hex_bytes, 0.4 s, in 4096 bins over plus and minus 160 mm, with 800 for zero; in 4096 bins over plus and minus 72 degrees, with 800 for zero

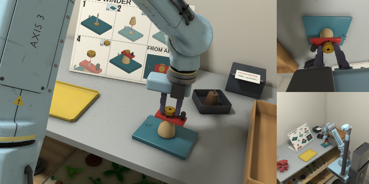R 120 372 538, 0 100 0, -97 0 26, 26. Base. Camera 1287, 4 52 85, 100 -7 0

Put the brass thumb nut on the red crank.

8008008008008008006D7800800800
